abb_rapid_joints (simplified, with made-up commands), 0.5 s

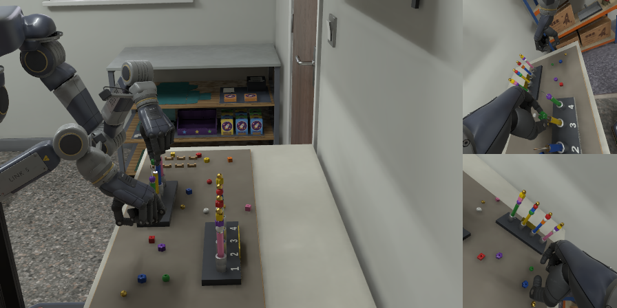R joints -91 -53 99 120 47 -79 19, 423 -318 890, 0 0 -100, 100 1 0, 14, tips 17 26 106, 17 68 108, 7 44 74, -10 40 66, -21 39 59. L joints -3 34 -25 109 33 -103 -13, 415 -22 920, -1 0 -100, -50 87 0, 3, tips 15 -36 124, 15 -64 125, 7 -44 65, -10 -42 58, -21 -41 52. Torso joints 529. Base. Camera 631 -1271 1462, -1 92 -39, 100 0 -3
T_ROB_R: MoveAbsJ [-90.8,-52.9,99.0,120.2,47.3,-79.3,19.4], v10, fine, tool0;
T_ROB_R: g_MoveTo 14.4;
T_ROB_R: Set_thumb [17.5,26.4,106.4];
T_ROB_R: Set_index [17.2,68.0,108.0];
T_ROB_R: Set_middle [6.5,43.6,73.8];
T_ROB_R: Set_ring [-9.9,40.1,65.8];
T_ROB_R: Set_little [-21.4,38.8,59.2];
T_ROB_L: MoveAbsJ [-2.8,34.1,-25.4,108.8,33.4,-102.7,-12.9], v10, fine, tool0;
T_ROB_L: g_MoveTo 3.2;
T_ROB_L: Set_thumb [15.1,-36.0,123.8];
T_ROB_L: Set_index [15.1,-64.1,125.0];
T_ROB_L: Set_middle [6.9,-44.2,64.8];
T_ROB_L: Set_ring [-10.4,-41.8,57.6];
T_ROB_L: Set_little [-21.3,-40.8,52.3];
Set_torso [528.9];
Set_base [0.0,0.0,0.0];

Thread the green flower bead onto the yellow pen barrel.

T_ROB_R: Set_thumb [17.5,26.5,106.4];
T_ROB_R: Set_middle [6.5,43.7,73.4];
T_ROB_R: Set_ring [-9.9,40.0,65.8];
T_ROB_R: Set_little [-21.1,38.8,59.2];
T_ROB_L: MoveAbsJ [-2.0,30.1,-26.4,108.6,31.4,-99.2,-15.2], v50, fine, tool0;
T_ROB_L: g_MoveTo 0.0;
T_ROB_L: Set_thumb [15.7,-42.2,121.9];
T_ROB_L: Set_index [15.8,-57.9,123.4];
T_ROB_L: Set_middle [6.8,-44.2,65.5];
T_ROB_L: Set_ring [-10.6,-42.0,57.3];
T_ROB_L: Set_little [-20.8,-40.8,52.2];
Set_base [-0.1,0.2,0.0];
